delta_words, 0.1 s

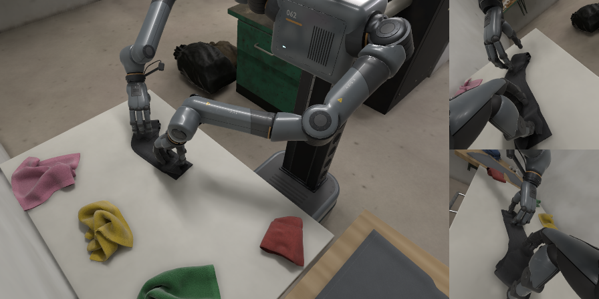R -275 778 842, 2 100 -6, 11 -6 -99, 86, tips 16 -5 124, 28 98 125, 6 98 125, -17 98 121. L -164 806 691, 11 99 -8, 81 -14 -58, 34, tips 17 -21 124, 26 -72 124, 6 -72 125, -15 -73 121. Base. Camera 953, 0 74 67, 100 0 0

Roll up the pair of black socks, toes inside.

R right 1 down 8 near 2 tipaway 1 open 1t500500500i500500500m500501500r500501500 L down 1 tipaway 0 open 1t500500500i500499501m500500500r500499500 B500500500
